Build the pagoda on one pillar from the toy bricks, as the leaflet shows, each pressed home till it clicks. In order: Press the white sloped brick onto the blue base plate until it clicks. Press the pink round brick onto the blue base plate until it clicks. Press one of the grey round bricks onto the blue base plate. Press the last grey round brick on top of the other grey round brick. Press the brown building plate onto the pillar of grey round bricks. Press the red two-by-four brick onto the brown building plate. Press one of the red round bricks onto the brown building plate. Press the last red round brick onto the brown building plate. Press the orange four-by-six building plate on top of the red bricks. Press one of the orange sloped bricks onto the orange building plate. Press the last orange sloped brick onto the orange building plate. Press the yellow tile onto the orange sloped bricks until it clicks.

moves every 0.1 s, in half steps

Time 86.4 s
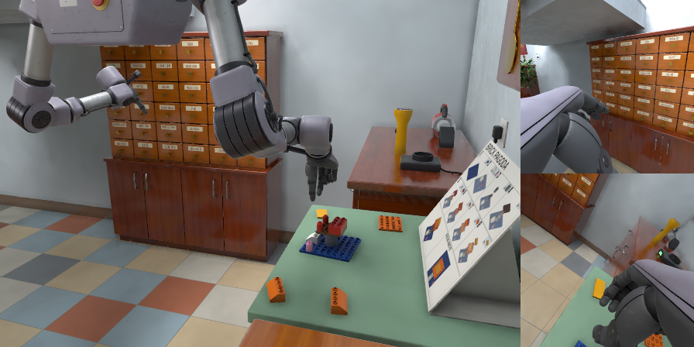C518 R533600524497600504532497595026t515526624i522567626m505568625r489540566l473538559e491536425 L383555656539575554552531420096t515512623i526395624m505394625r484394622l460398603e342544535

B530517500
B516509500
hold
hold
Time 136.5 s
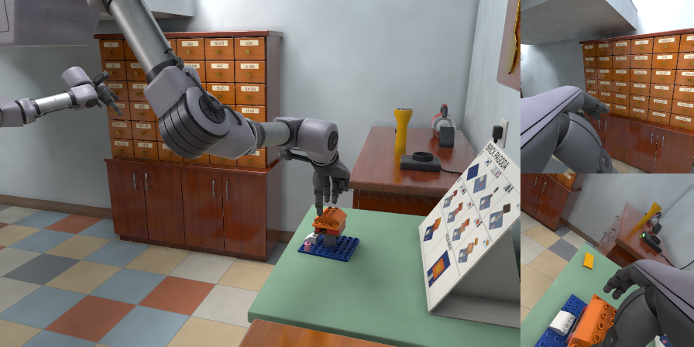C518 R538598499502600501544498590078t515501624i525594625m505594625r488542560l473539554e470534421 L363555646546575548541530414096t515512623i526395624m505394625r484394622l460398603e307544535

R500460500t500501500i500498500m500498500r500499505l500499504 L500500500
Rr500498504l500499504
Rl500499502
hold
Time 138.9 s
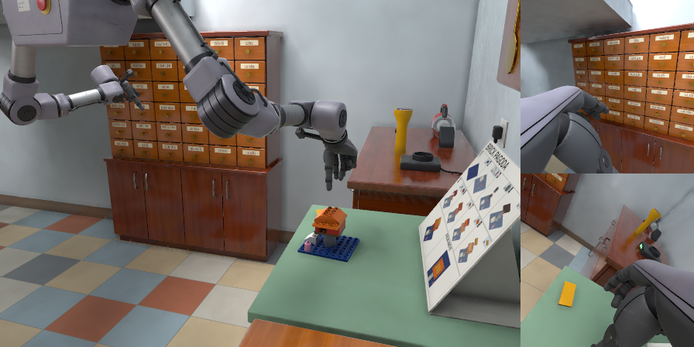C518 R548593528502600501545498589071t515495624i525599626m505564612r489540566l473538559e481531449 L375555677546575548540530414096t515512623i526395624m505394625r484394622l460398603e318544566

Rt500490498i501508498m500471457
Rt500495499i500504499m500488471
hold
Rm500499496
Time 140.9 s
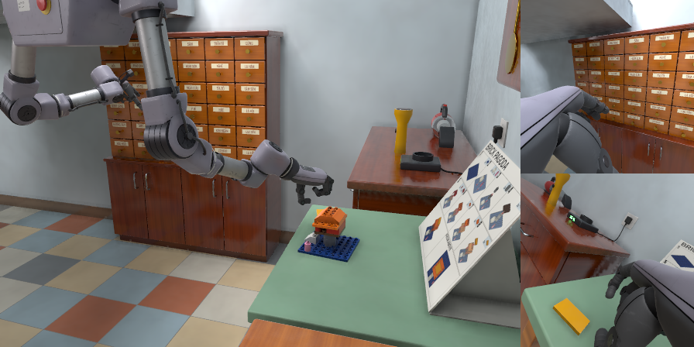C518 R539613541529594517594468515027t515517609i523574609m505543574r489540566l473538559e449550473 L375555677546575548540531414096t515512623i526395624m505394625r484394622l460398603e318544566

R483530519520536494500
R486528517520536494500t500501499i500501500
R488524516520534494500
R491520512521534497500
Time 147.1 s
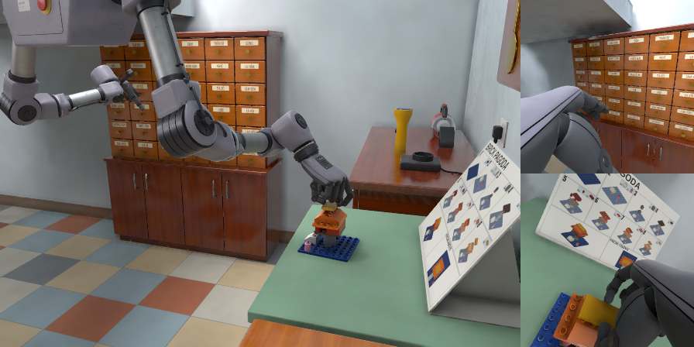C518 R541601497505600502581497442015t515525608i523566610m505544564r488542557l472539552e461543453 L375555677546575548540530414096t515512623i526395624m505394625r484394622l460398603e318544566

R495516495509496490500
R499508498
R504502499
R500504498
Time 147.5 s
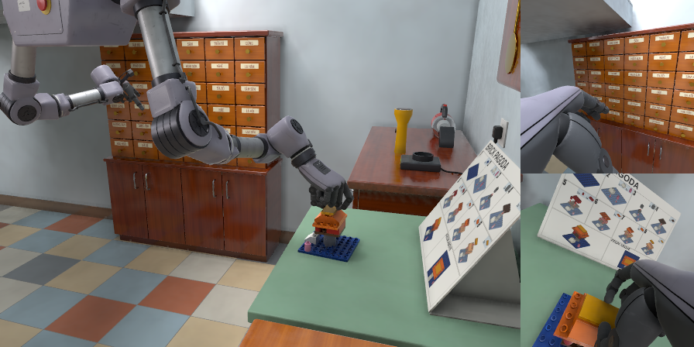C518 R541603496508600505582496443015t515525608i523566610m505544564r488542557l472539552e458542451 L375555677546575548540530414096t515512623i526395624m505394625r484394622l460398603e318544566

R499504498
R500504500
R500502502
R497500503
R496502501
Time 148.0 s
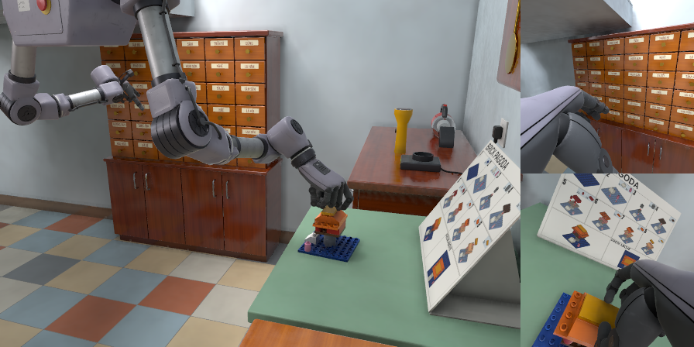C518 R540603496508600504582496443015t515525608i523566610m505544564r488542557l472539552e458543451 L375555677546575548540530413096t515512623i526395624m505394625r484394622l460398603e318544566

R496502499
R499502496
R501504496
R500508498
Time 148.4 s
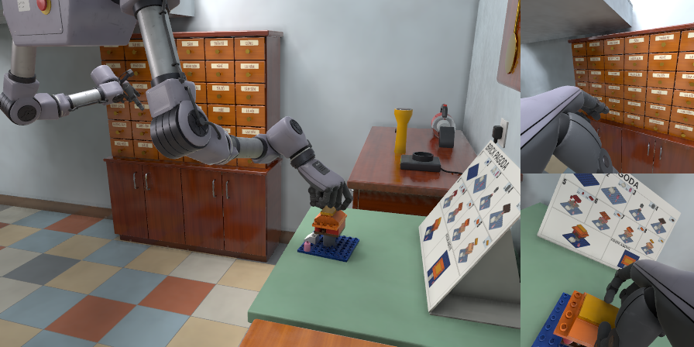C518 R540603496508600505582496443015t515525608i523566610m505544564r488542557l472539552e458542451 L375555677546575548540530414096t515512623i526395624m505394625r484394622l460398603e318544566

R498514500
R496514501500500500500
hold
R496512499
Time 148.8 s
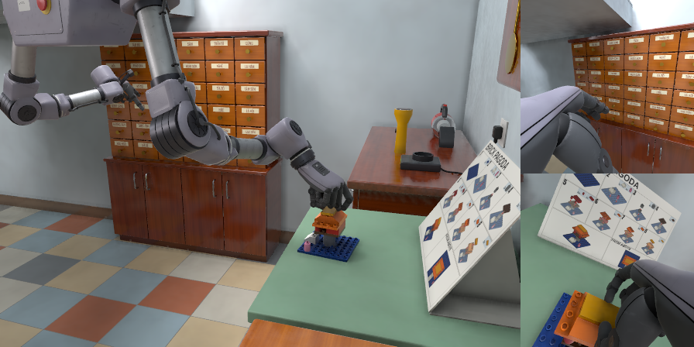C518 R540604496508600505582496443015t515526607i523566609m505544565r488542557l472539552e458543451 L375555677546575548540530413096t515512623i526395624m505394625r484394622l460398603e318544566

hold
Rt501504499i499493498m500500501
R496514499t502512497i499486495r500500501l500500501
R494518499t503520493i499479490
R492522498t503522492i498477488m500500499r500501499l500500499
R490528498t503522491m500500498
R488532497l500501498
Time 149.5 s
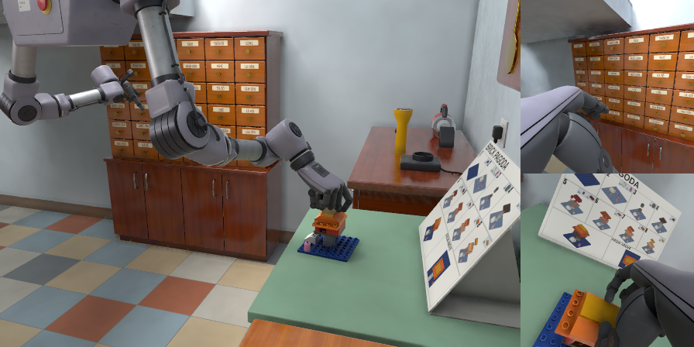C518 R540605497509599505582495443015t515526606i523567609m505545564r488543557l472540552e457543452 L375555677546575548540530414096t515512623i526395624m505394625r484394622l460398603e318544566

R486532497500500502500t503522492r500500499
R486532497
R486532497
hold
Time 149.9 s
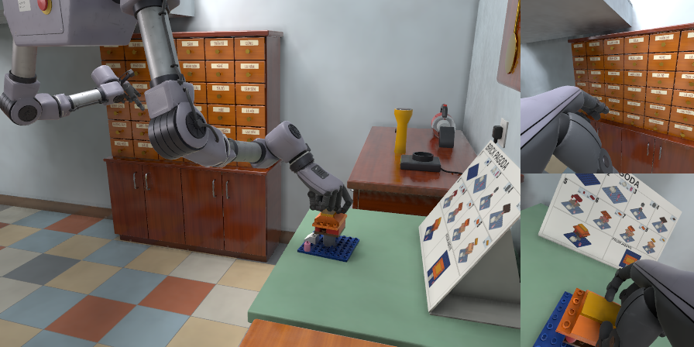C518 R540606497510599505582495443015t514526606i523567609m505544563r488543556l472540551e456543452 L376555677546575548540530413096t515512623i526395624m505394625r484394622l460398603e318544566

hold
R490518498
R496510499t503517495i499481491
R498504500t501506499i500493498
R500502500t500500499i500500499
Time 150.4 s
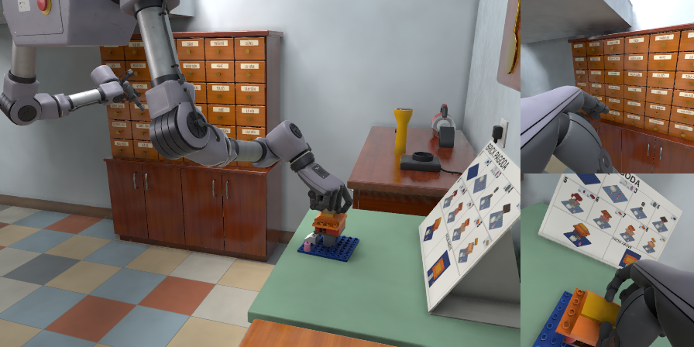C518 R540605497508600505582496443014t514526607i523567609m505544563r488543556l472540551e457543452 L375555677546575548540530414096t515512623i526395624m505394625r484394622l460398603e318544566

R500500500t500499499i500501500
Rt500498499
Ri500501501
R500500500500500502500t500498500i500502500
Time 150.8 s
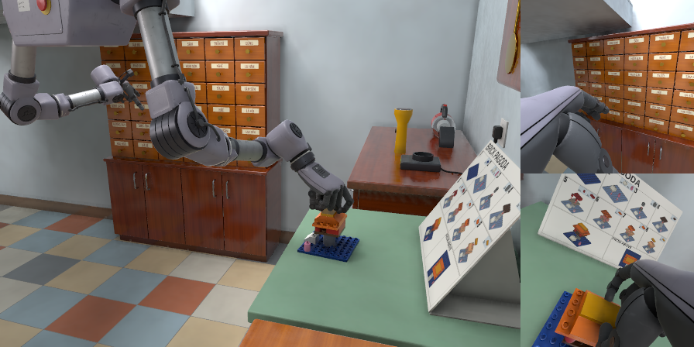C518 R540605496508600504582496443017t514524606i523568609m505544563r488543556l472540551e457543452 L375555677546575548540530414096t515512623i526395624m505394625r484394622l460398603e318544566

R501500502494500507500t500495501i500507500m500500501r500500501l500500501
R503500503489500512500t501494501i501509500m500499505r500499505l500499504
R504500501491500510500t501495502i500506501m500498507
R503502497i500502500m500499507r500499505l500499504
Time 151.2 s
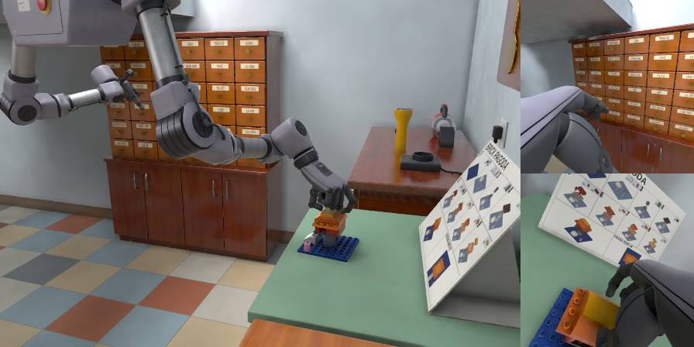C518 R541605497502600500582498443026t515518608i524576610m505543569r488542561l472539554e460544455 L375555677546575548540531414096t515512623i526395624m505394625r484394622l460398603e318544566

R501508494m500500506r500499505l500499504
R499514498i500499500l500499504
R496518501r500499503l500499503
R494522499l500499502
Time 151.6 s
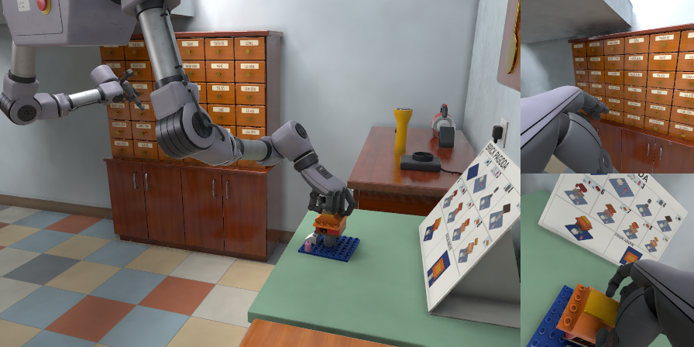C518 R541607496502600500583498444027t515517607i524576609m505543574r489540565l473538559e459544455 L375555677546575548540530414096t515512623i526395624m505394625r484394622l460398603e318544566

R493526496t501500501m500500501
R489532495r500500501
R487538495t502500502
R487542493498502501500
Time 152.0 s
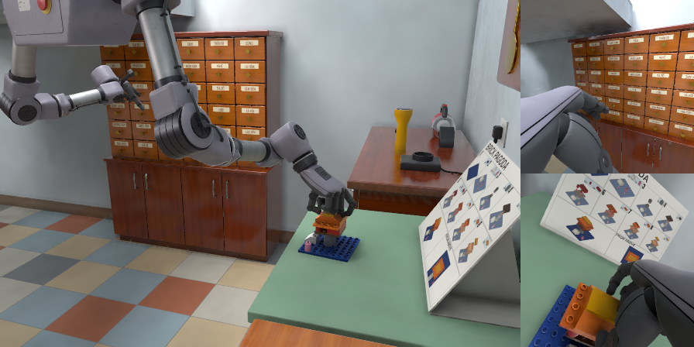C518 R540608497503600501583498444031t515516608i524580608m505543574r489540566l473538560e458544456 L375555677546575548540530414096t515512623i526395624m505394625r484394622l460398603e318544566

R488542491i500495502
R490538491t502500503i500497504
R492526490t502500503
R496502499500500500500t502502501i500494502
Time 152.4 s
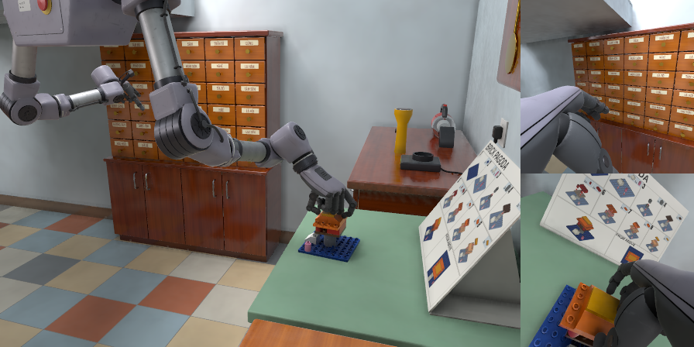C518 R540608497503600500583498444035t516512610i524581610m505543574r489540566l473538560e458544456 L375555677546575548540530414096t515512623i526395624m505394625r484394622l460398603e318544566

R494502501i499493501m500501500
Rt501505499i499492500
Rt500505498
Ri499492499
R498504500500502502500t500504499i499492500
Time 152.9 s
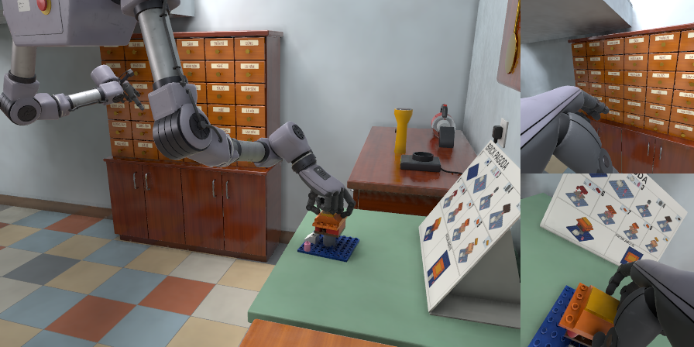C518 R540607497504600501583497444034t516513610i524581612m505544574r489540566l473538560e458544455 L375555677546575548540530413096t515512623i526395624m505394625r484394622l460398603e318544566

R500500498499504504500i499492499
R501490496499504506500t500505499
R503480497t500506499m500500498r500500498l500500499
R503474497i500498499m500500497r500500497l500500498 L500502500
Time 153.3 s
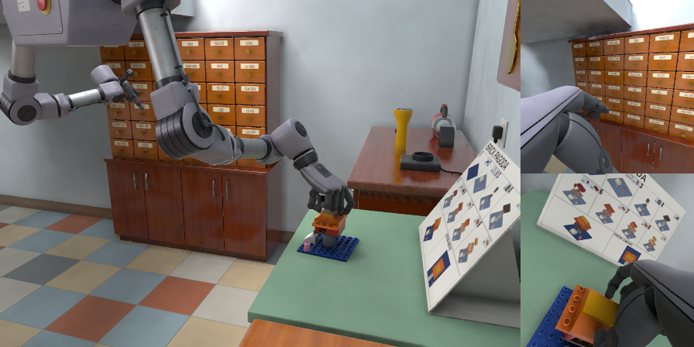C518 R540605496501600500582499442026t516518610i523573611m505544574r489540566l473538559e460544455 L375555677546575548540530413096t515512623i526395624m505394625r484394622l460398603e318544566

R502478499t500506498i500496497
R500488498t500503499i500496499m500499502r500500502l500500501
R500496500t499504499i499495500
Ri499496501r500500502
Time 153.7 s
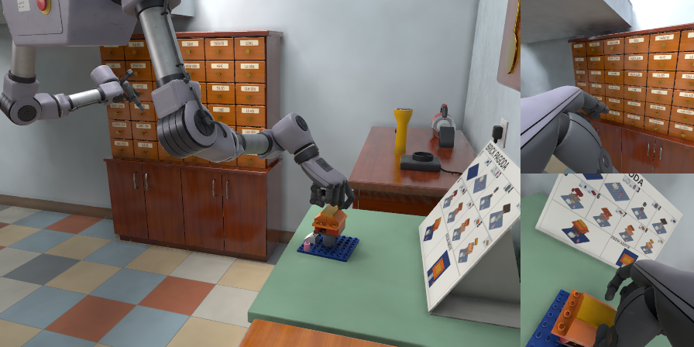C518 R540602496501600500582499442019t516522608i523569609m505543574r489540566l473538559e461543453 L375555677546575548540530413096t515512623i526395624m505394625r484394622l460398603e318544566

Rt500502500i500495500
Rt500502500i499495500
Rt500503500i499495500
Rt500503500i500495500
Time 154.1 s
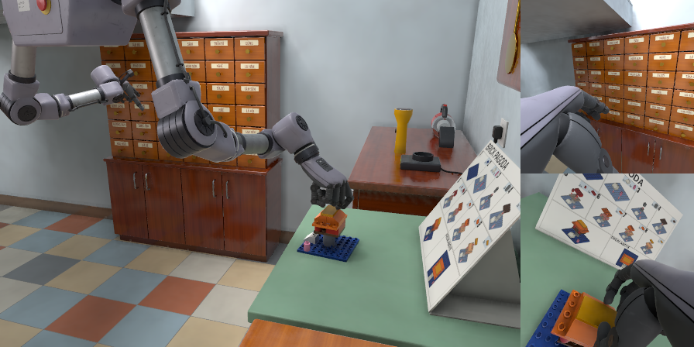C518 R540602496501600500582499442012t515525608i522563610m505543574r489540566l473538560e461543454 L375555677546575548540530414096t515512623i526395624m505394625r484394622l460398603e318544566

R500502500t500503500i500495500
R500504500t500503500i499495500
R500504500t500504500i500495500
R500506500t500504500
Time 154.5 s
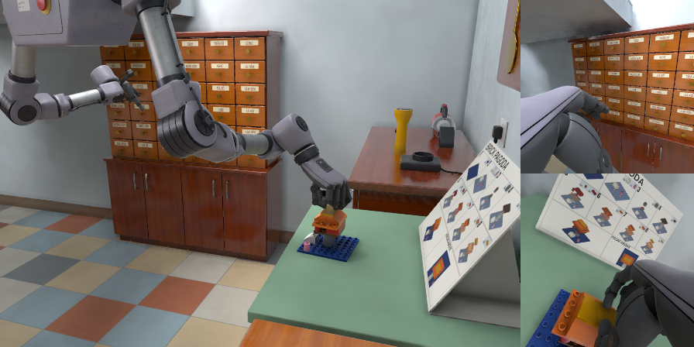C518 R540603496501600500582499442006t515529608i522557610m505543574r489540566l473538560e461543454 L375555677546575548540530414096t515512623i526395624m505394625r484394622l460398603e318544566

R500508498t500504500
R500512498t500504500
R499516498t500504500
R494522499t500503501
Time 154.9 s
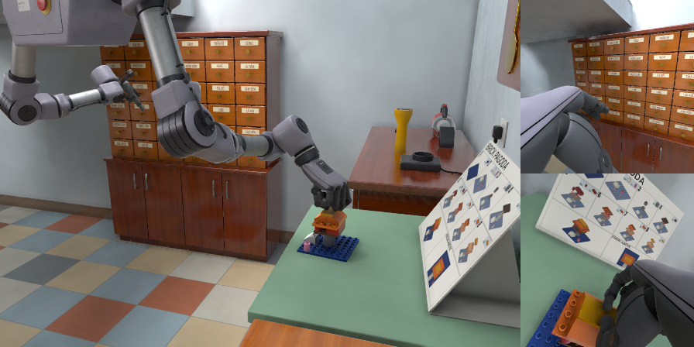C518 R541604496502600500582499442000t515534607i522554609m505543574r489540566l473538560e460543454 L375555677546575548540530414096t515512623i526395624m505394625r484394622l460398603e318544566

R490528498t500503501
R488534497498502501500
R484540496t501501501i500498500m500500499
R482542496t501505500i500494498m500500497r500500497l500500498
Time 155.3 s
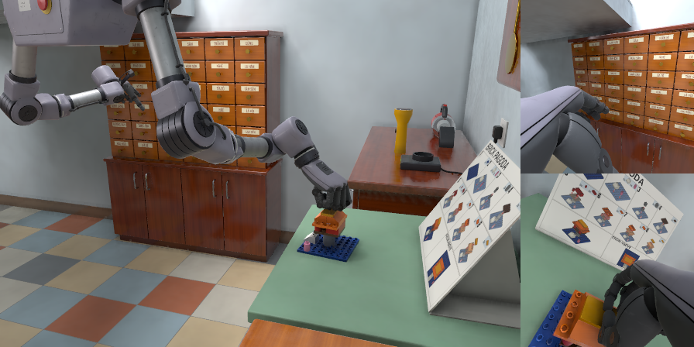C518 R541604497503600500582497442000t516540604i521552605m505543574r489540566l473538560e459544455 L376555677546575548540530414096t515512623i526395624m505394625r484394622l460398603e318544566

Rt501508498i499490496
Rm500500497r500500497l500500497
Rm500500497r500500497
R479538495m500500497l500500498
